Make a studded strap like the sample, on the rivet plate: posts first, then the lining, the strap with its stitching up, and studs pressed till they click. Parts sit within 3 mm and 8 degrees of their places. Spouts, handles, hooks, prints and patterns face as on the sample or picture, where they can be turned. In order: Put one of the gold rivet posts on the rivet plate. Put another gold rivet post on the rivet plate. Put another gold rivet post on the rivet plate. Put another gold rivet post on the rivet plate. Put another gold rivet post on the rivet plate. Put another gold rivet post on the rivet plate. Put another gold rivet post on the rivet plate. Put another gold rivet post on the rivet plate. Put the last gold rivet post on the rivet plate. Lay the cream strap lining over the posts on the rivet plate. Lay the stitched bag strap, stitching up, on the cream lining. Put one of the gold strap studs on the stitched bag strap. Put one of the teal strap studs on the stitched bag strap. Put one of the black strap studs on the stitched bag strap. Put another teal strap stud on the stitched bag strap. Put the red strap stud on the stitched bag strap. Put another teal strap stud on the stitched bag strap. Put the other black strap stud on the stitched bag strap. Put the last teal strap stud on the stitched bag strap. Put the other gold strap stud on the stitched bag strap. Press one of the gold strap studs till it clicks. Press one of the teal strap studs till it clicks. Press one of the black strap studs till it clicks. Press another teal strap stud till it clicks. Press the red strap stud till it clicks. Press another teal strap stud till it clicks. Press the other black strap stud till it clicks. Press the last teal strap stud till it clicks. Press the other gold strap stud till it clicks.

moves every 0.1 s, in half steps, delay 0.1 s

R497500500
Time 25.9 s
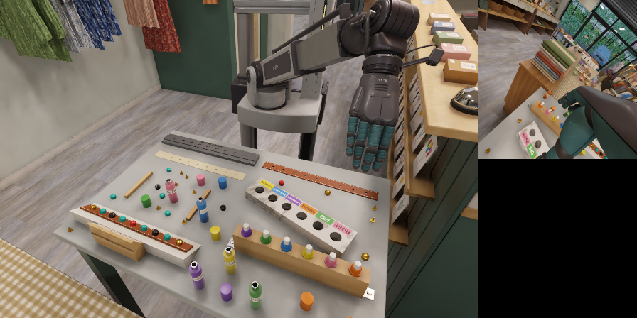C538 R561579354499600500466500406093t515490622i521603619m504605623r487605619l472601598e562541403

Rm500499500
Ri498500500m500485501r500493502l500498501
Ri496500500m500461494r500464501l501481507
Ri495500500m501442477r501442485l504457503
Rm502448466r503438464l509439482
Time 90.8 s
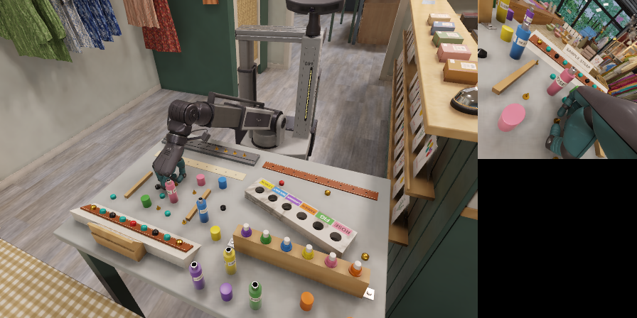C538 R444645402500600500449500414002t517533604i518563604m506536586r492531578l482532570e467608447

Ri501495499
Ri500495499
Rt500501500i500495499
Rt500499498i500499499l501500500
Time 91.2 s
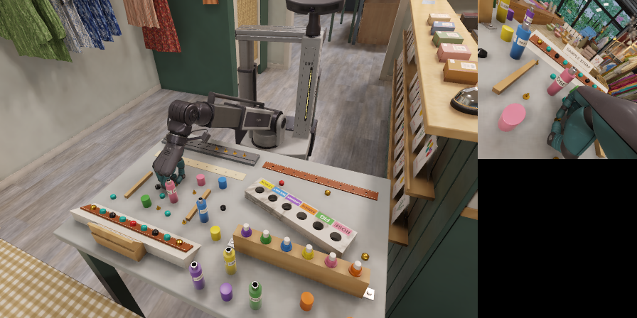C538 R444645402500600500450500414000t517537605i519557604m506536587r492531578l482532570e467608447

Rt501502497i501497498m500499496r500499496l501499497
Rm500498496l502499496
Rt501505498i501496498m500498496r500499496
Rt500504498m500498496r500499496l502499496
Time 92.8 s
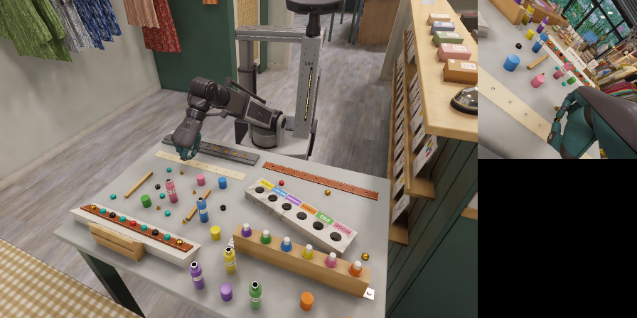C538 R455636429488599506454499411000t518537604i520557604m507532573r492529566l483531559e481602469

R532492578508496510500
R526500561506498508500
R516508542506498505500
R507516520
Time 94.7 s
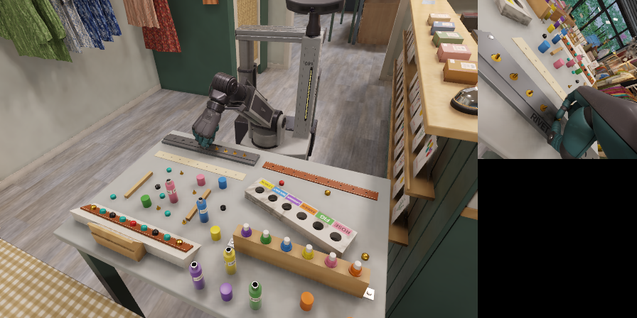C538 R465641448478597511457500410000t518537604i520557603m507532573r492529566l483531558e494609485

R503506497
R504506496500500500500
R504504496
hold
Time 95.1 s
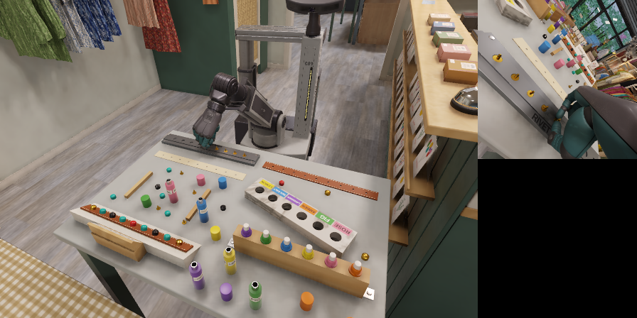C538 R466641448478597510457500410000t518537604i520557603m507532573r492529566l483531558e494609485

hold
Rt500502499i500498499
Rt501500500i500499500r499500500
Rt500499500i500501500r499500500
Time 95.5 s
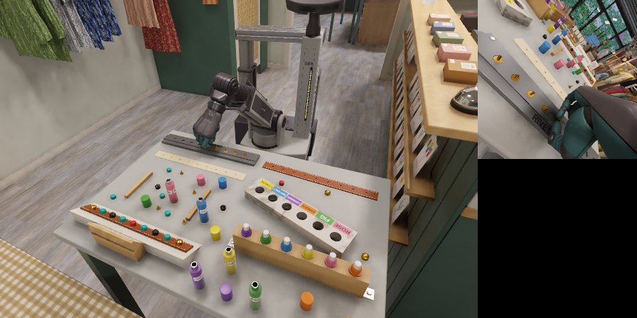C538 R466641448478597510457500410000t517537604i520557603m507532573r492529566l483531558e494609485

Rr501500500
Rt500498500i500502501r501500500
hold
Rt500494501i499506502
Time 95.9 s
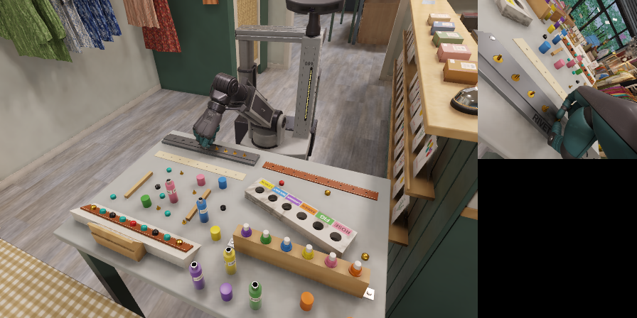C538 R466641447478597510457500410000t517536604i520557603m507532573r493529567l483531559e494609485

Rt500494501i499507502
Rt501494501i500508502
Ri500508503
R500494497t501498500
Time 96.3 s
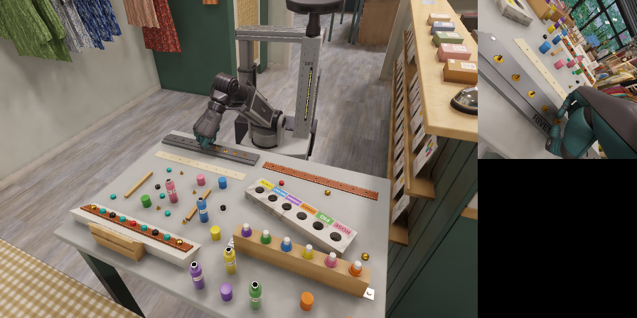C538 R466641448478597510457500410001t517530604i519560603m507532573r493529567l483531559e494609485

R500478497t501500500i498504503m499504514r498503511l499501512
R492466488499504499500t500502499i499499500
R480464471497508497500t500505498i500494497m499503509r499502506l499501508
R470474456497516494500t499501500i500498499m500502504r500501502l500501504
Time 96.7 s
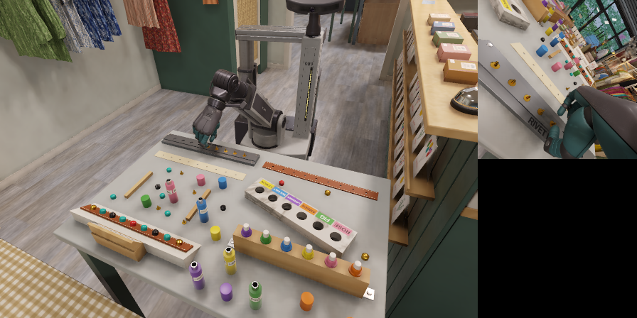C538 R466637446479597510456500410005t518529604i518565606m506535583r491531576l482531567e494605484

R467488451494526492500t500501500i500499500
R465496446491532492500t500502499i500498499m500500499r500499499l501500500
R463500445490534491500t500501500i500501500m500500501r500499500l500500501
R463502445490534491500
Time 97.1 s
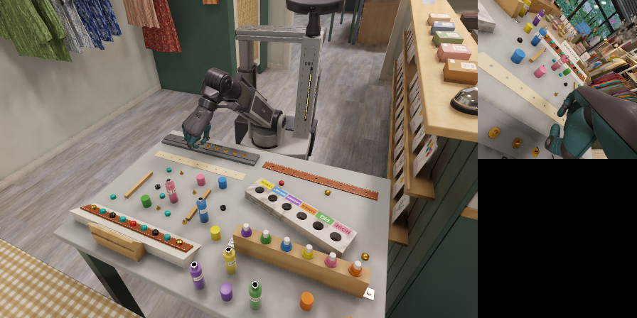C538 R459633436486599509441499419002t518532604i518562604m506536586r491532578l482532570e489601473

R463502445490534491500
R466502448490532491500
R468504452491530492500
R473506459493526493500
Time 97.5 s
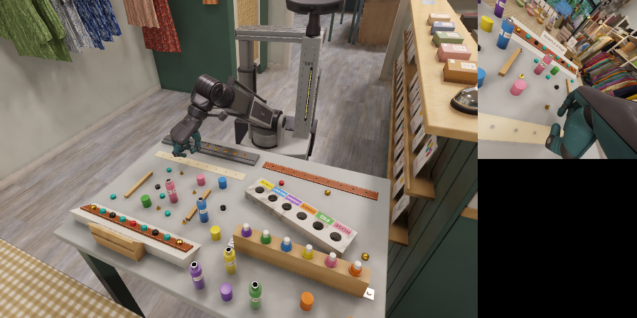C538 R452634425495600504422499437002t518533604i519563604m506536587r491531578l482532570e483600460

R476510464494520495500
R482514475496514496500
R491516489
R497514497
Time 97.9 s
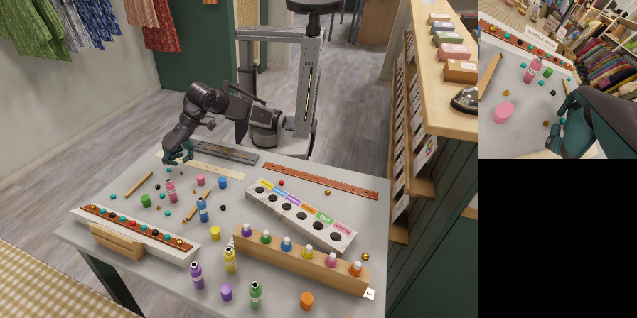C538 R447636417500600500413500450002t518533604i519563604m506536587r491531578l482532570e479600452

R500508500
hold
hold
hold
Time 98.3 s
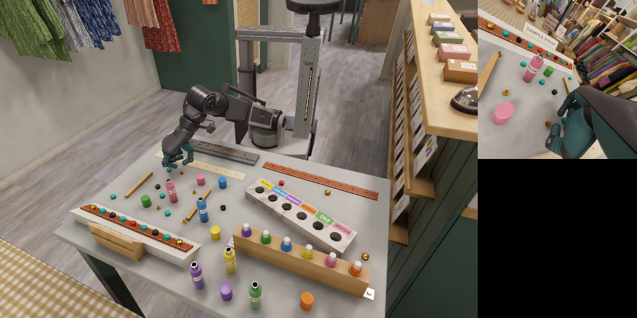C538 R447638417500600500413500450002t518533604i519563604m506536587r491531578l482532570e479602452

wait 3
R498512496
R498524493
R500528494
R500526497
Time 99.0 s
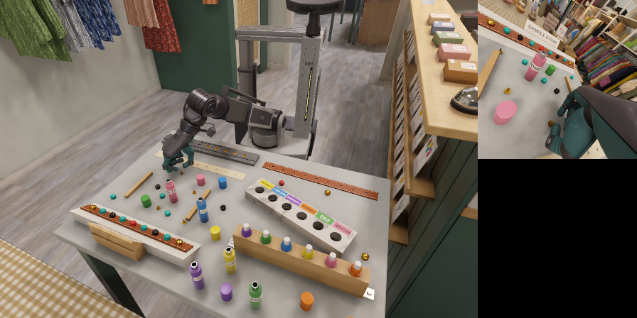C538 R447641416500600500413500450002t518533604i519563604m506536587r491531578l482532570e479604452

R499520499
R499514499
R499508499
R499504499
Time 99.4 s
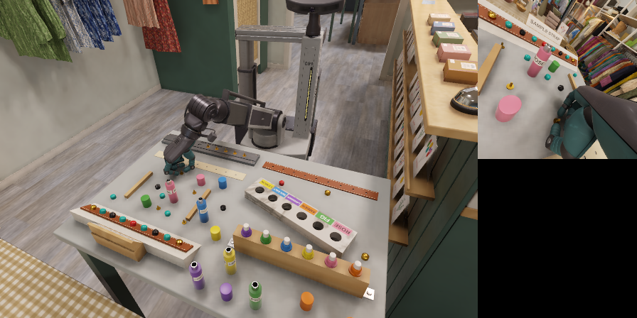C538 R447645416500600500413500450002t518533604i519563604m506536587r491531578l482532570e479608452

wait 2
Rt500503500i500497500
Rt500505500i500496500
Ri500496500
Ri501496499
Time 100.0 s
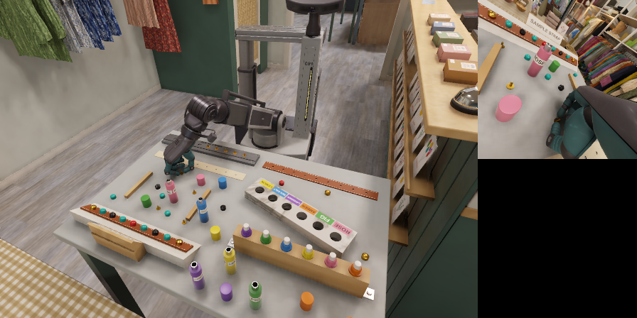C538 R447645416500600500413500450000t518536604i519560604m506536587r491531578l482532570e479609452

Ri501496499
Rt500501500i501496499
Rt500499500i500499500r500500499
Rt500502498i500498499m500499497r500500497l501500498
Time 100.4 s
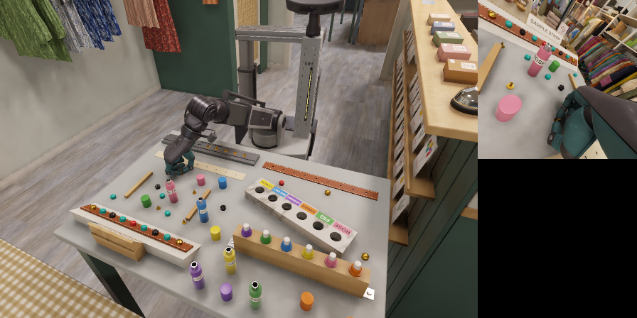C538 R447645416500600500413500450000t517537604i520557604m506536587r491531578l482532570e479609452

Ri500498498m500498496r500499496l502499496
Rt501504498i501496498m500498496r500499496
Rm500498496r500499496l502499496
Rm500498496r500499496l501499496
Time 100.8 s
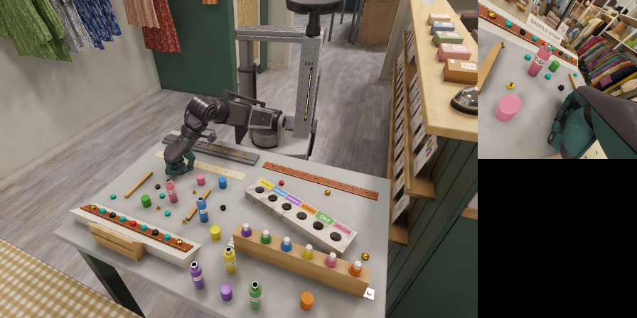C538 R447645416500600500413500450000t518537604i520557603m507534583r492530575l483531566e479609452

Rt500504498m500499496r500499496
R499492501m500499496r500499496l501500497
R500478506m500499496r500499496
R504472517501494501500m500499496r500499496l501501498
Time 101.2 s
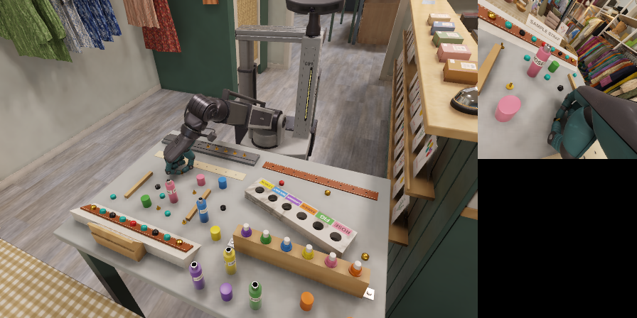C538 R447644416500600500413500450000t518537604i520557604m507533578r492529571l483530562e479608452

R507476534504486504500
R509482546507478507500m500500497r500500497l500501499
R514486553509472508500
R514488559509468508500
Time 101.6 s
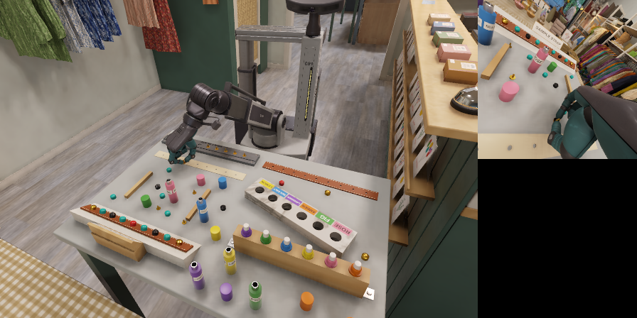C538 R449639424496600503420499440000t518537604i520557604m507532574r492528568l483531559e480604459

R514488562509468508500r500500497
R514490562510468509500
R514490562510468509500
R514490559509470508500
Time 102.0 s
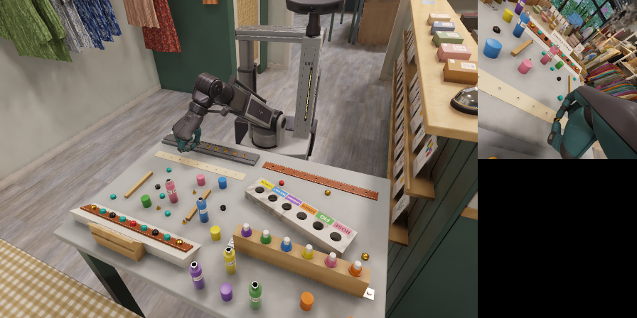C538 R452636438487599508437498422000t518537604i520557604m507532573r492529567l483531559e483603473

R512492555509472508500
R509498546507476507500
R508502539506482505500
R506508527503488503500
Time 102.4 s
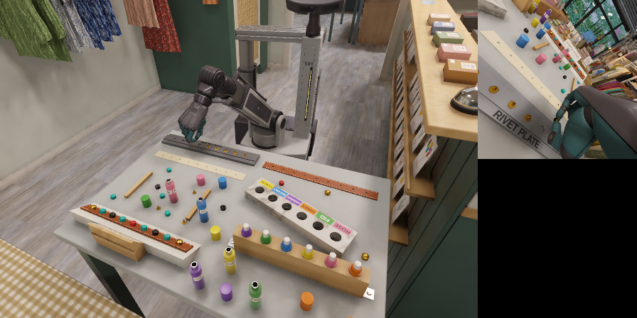C538 R455635450479597510454499411000t518537604i520557604m507532573r492529567l483531559e485603485

R503516511
R499514501
hold
R499502499
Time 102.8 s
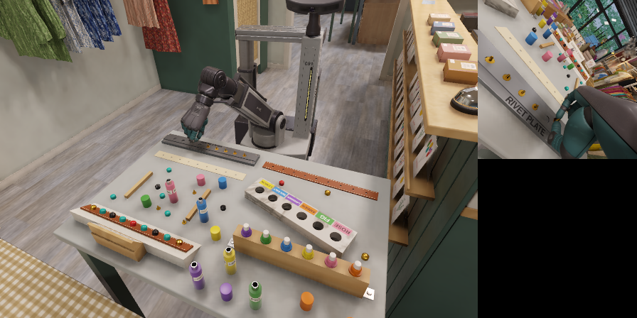C538 R455637453478597510458500409000t518537604i520557604m507532573r492529567l483531559e486605489

hold
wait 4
R503510494
R505518491501500501500
R505520494
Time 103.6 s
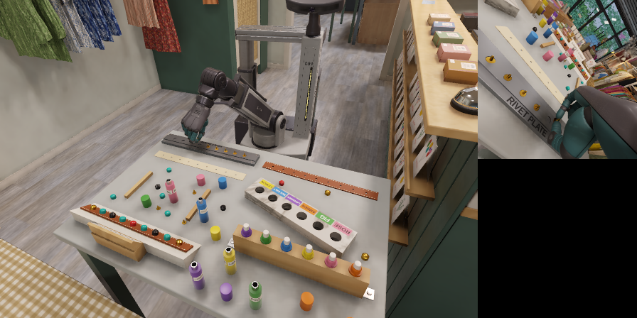C538 R456639452478597510457500410000t518537604i520557604m507532573r492529567l483531559e486606489

R504516496
R501510499
R500508497
hold
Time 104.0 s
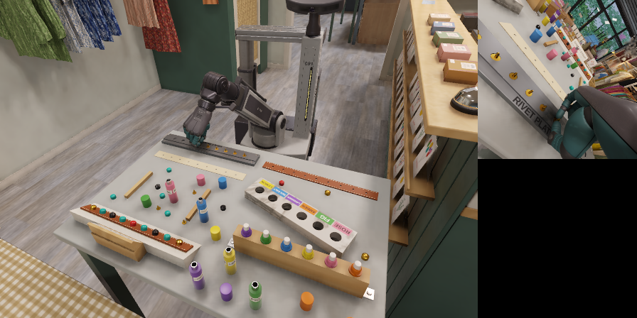C538 R457641452478597510457500410000t518537604i520557603m507532573r492529567l483531559e487609488

R503504497
R504506496
R504504496
hold
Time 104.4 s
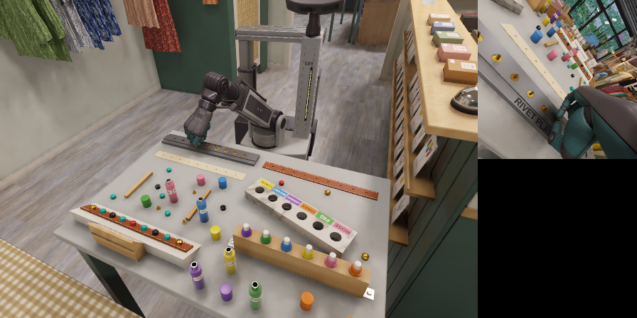C538 R457641451478597510457500410000t517537604i520557603m507532573r492529567l483531559e488609488

hold
Rt501503498i500497499
Rt501501499i500499499r500500499l501500500
Rt500499500i500501500r500500501l501500500
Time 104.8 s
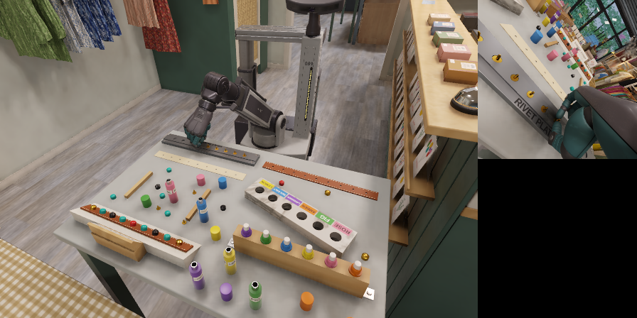C538 R457641451478597510457500410000t517537604i520557603m507532573r492529567l483531559e488609488

Rr499500500l500500501
Rt500498500r500500499l500500501
Ri500502501r500500499
Rt500496502i499504502
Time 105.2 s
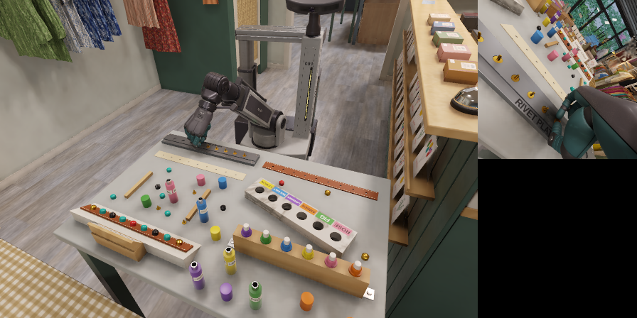C538 R458641451478597510457500409000t516536604i520557603m507532573r492529567l483531559e488609488

Rt500494500i499506502
R499504499t500494500i499507502
Ri500506502
R499500499t500500501i500506503
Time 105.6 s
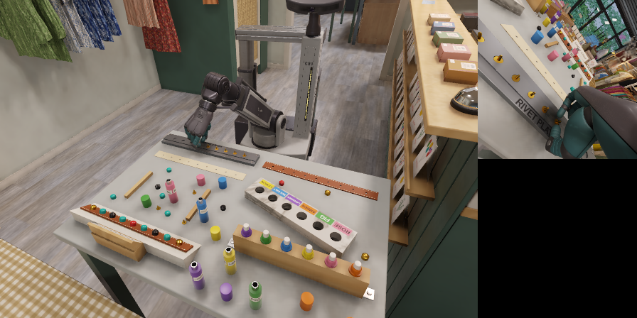C538 R458641451478597510458500409001t516530604i519560603m507532573r492529567l483531559e488609488

R499486499t500502500
R497470494i500504503
R500462473501496499500i499500500m500501505r500500503l500500503
R502462448501490499500t501501500i499498499m500502508l500500506
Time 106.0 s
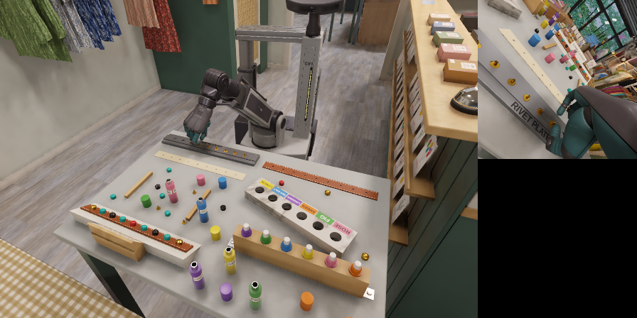C538 R458637450478597510458500409002t516532604i519566606m507532573r492529567l483531559e488606487

R503474422500482500500m500503509l499501505
R505486405499476499500m500503508r499501503l500501507
R507492398499472499500m500501503r499501503l500501506
R506494395499470499500m500501503r499501503
